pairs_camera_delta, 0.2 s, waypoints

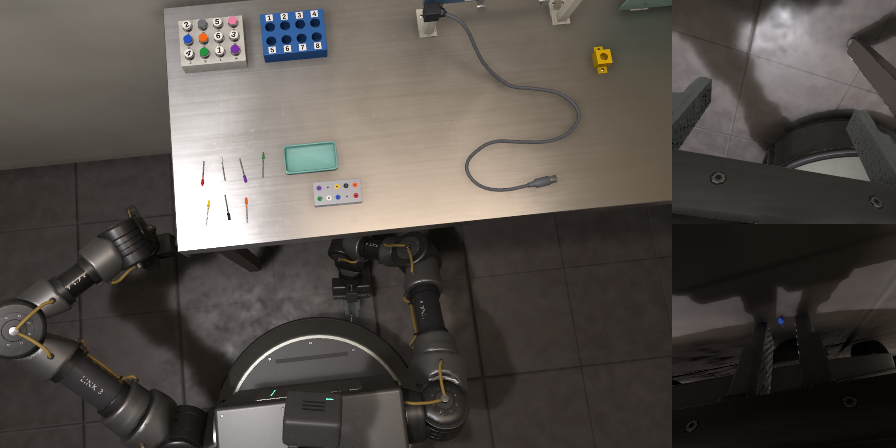R 48 269 1707, 4 83 55, 100 -6 2, 20. L -420 79 1358, 0 24 97, 98 -18 4, 110. Camera 1744, 1 -17 -99

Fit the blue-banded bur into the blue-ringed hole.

R: position x=+0 y=+6 z=-1 rotation rx=+0.9 ry=+0.4 rz=+5.0 | L: position x=+0 y=+0 z=+0
